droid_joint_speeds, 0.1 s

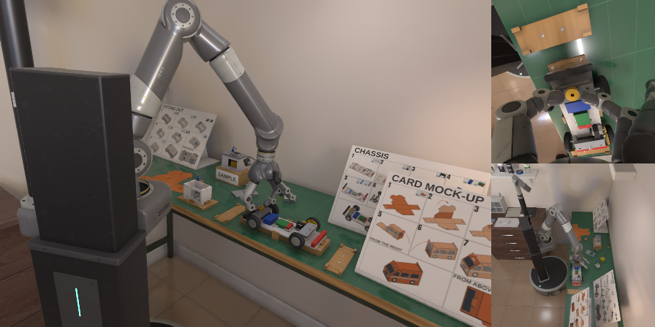R joints 34 20 -27 125 3 45 -39, 288 -360 64, 0 1 -100, 73 -68 -1, 27, tips 0 -26 158, 30 124 157, 0 24 161, -30 125 157. Torso joints 691. Base. Camera -641 -450 539, 93 15 -33, 19 -98 7

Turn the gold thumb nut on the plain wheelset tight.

[0.37, -0.07, 0.45, 0.03, -0.28, -0.10, -1.75, 0.82, 0.000, 0.000, 0.000, 0.000, 0.000, 0.000, 0.000, 0.000, 0.000, 0.000, 0.000, 0.000, 0.000, 0.000, 0.000, 0.00]
